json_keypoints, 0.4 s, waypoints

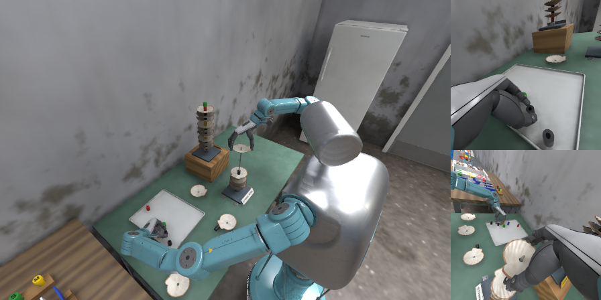R 465 -38 325, -20 22 -95, 73 69 0, 84, tips 15 -2 125, 24 99 125, 6 97 125. L 542 405 29, -21 -45 -87, -90 44 -1, 10, tips 15 -29 124, 15 -65 126, 6 -44 74. Base. Camera 5 625 930, 51 -60 -61, -74 -67 4
{"right": {"points": [489.1, -64.0, 439.8, 426.7, -73.6, 325.1, 502.4, -1.7, 325.5], "thumb": [15.2, -1.6, 124.7], "index": [23.6, 98.7, 125.1], "middle": [6.5, 96.7, 125.3]}, "left": {"points": [567.9, 459.1, 133.2, 528.5, 412.0, 29.0, 555.8, 398.5, 29.2], "thumb": [15.2, -28.8, 124.5], "index": [15.5, -64.9, 125.7], "middle": [6.3, -43.6, 74.2]}, "base": [0.0, 0.0, 0.000]}

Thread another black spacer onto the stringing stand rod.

{"right": {"points": [490.2, -63.5, 367.3, 433.0, -68.0, 252.8, 497.8, -6.5, 252.9], "thumb": [17.1, 11.4, 125.7], "index": [22.6, 88.7, 127.0], "middle": [6.5, 91.6, 125.4]}, "left": {"points": [567.0, 458.7, 127.9, 531.5, 409.6, 23.8, 549.5, 400.7, 23.8], "thumb": [15.2, -34.2, 124.5], "index": [16.0, -57.3, 125.7], "middle": [6.4, -43.7, 74.4]}}
